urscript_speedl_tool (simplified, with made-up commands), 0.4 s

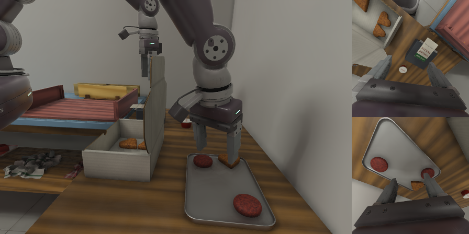R 98 196 387, 17 97 19, -74 0 68, 69. L -98 73 723, 0 100 0, -36 0 93, 94. Base. Camera 284, 1 30 95, 100 -4 0

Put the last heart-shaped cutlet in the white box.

right: speedl(in_tool([-0.177, 0.047, 0.081, 0.02, 0.09, 0.05]), a=5)
right: rq_move(67)
left: speedl(in_tool([0.000, 0.001, 0.000, 0.00, 0.00, 0.00]), a=5)
left: rq_move(0)
set_base([0.000, 0.000, 0.000])
